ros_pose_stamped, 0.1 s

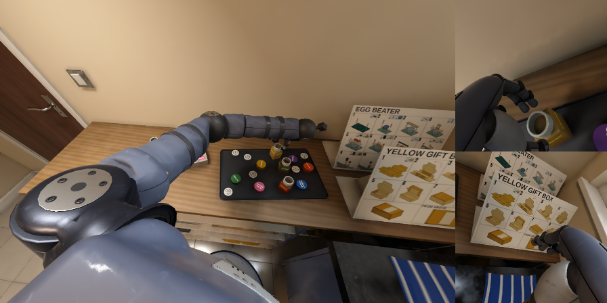R 378 -381 370, 0 0 -100, 100 0 0, 96, tips 15 -12 123, 21 106 124, 4 106 125, -13 107 122, -28 104 102. L 659 107 92, 0 0 -100, -67 -74 0, 46, tips 15 -16 124, 24 -77 125, 6 -78 125, -10 -41 66, -21 -39 59. Base. Head 34 50. Camera 114 42 634, 53 35 -77, 55 -83 0
right_pose: {position: {x: 0.3781, y: -0.3805, z: 0.3699}, orientation: {x: -0.707, y: -0.707, z: 0.000, w: 0.000}}
right_gripper: {position: 0.0960}
right_thumb: {thumb_x: 0.0149, thumb_y: -0.0120, thumb_z: 0.1231}
right_index: {index_x: 0.0211, index_y: 0.1056, index_z: 0.1242}
right_middle: {middle_x: 0.0040, middle_y: 0.1063, middle_z: 0.1253}
right_ring: {ring_x: -0.0125, ring_y: 0.1067, ring_z: 0.1216}
right_little: {little_x: -0.0282, little_y: 0.1044, little_z: 0.1022}
left_pose: {position: {x: 0.6591, y: 0.1073, z: 0.0922}, orientation: {x: -0.933, y: 0.360, z: -0.001, w: 0.002}}
left_gripper: {position: 0.0465}
left_thumb: {thumb_x: 0.0147, thumb_y: -0.0159, thumb_z: 0.1242}
left_index: {index_x: 0.0235, index_y: -0.0773, index_z: 0.1255}
left_middle: {middle_x: 0.0060, middle_y: -0.0776, middle_z: 0.1250}
left_ring: {ring_x: -0.0098, ring_y: -0.0405, ring_z: 0.0664}
left_little: {little_x: -0.0211, little_y: -0.0387, little_z: 0.0594}
base: {forward: 0.0000, left: 0.0000, turn_left: 0.000}
head: {pan: 0.585, tilt: 0.879}

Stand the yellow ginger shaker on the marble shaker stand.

right_pose: {position: {x: 0.3781, y: -0.3804, z: 0.3699}, orientation: {x: -0.707, y: -0.707, z: 0.000, w: 0.000}}
left_pose: {position: {x: 0.6592, y: 0.1071, z: 0.0821}, orientation: {x: -0.933, y: 0.360, z: -0.001, w: 0.002}}
left_gripper: {position: 0.0467}
left_thumb: {thumb_x: 0.0145, thumb_y: -0.0160, thumb_z: 0.1242}
left_index: {index_x: 0.0235, index_y: -0.0774, index_z: 0.1255}
left_middle: {middle_x: 0.0060, middle_y: -0.0785, middle_z: 0.1249}
left_ring: {ring_x: -0.0098, ring_y: -0.0406, ring_z: 0.0665}
left_little: {little_x: -0.0208, little_y: -0.0386, little_z: 0.0594}
head: {pan: 0.584, tilt: 0.879}
